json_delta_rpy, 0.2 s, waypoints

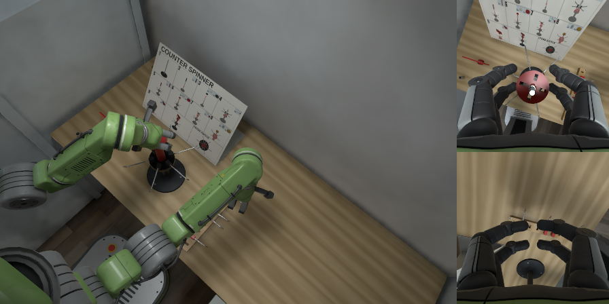R 529 -340 987, 1 -8 -100, -98 -17 0, 11, tips 18 -14 131, 18 14 131, -18 14 130, -18 -14 130. L 508 -32 1128, 48 9 -87, 18 -98 -1, 51, tips 18 34 147, 18 -34 146, -18 -35 147, -18 35 147. Base. Camera 224 -389 1938, 40 17 -90, 54 -84 8

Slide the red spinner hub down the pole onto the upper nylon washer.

{"right": {"position": {"x": -0.1, "y": -0.2, "z": 0.0}, "index": {"index_x": 0.0, "index_y": 0.1, "index_z": 0.1}, "middle": {"middle_x": 0.0, "middle_y": 0.1, "middle_z": -0.1}, "ring": {"ring_x": 0.0, "ring_y": -0.1, "ring_z": -0.1}}, "left": {"position": {"x": -0.4, "y": 0.1, "z": -3.7}, "rotation": {"roll": 0.0, "pitch": -0.1, "yaw": 0.0}, "index": {"index_x": 0.0, "index_y": -0.3, "index_z": 0.0}, "middle": {"middle_x": 0.0, "middle_y": 27.0, "middle_z": -7.0}, "ring": {"ring_x": 0.0, "ring_y": -26.0, "ring_z": -7.0}}, "base": {"forward": 0.1, "left": -0.1, "turn_left": 0.0}}
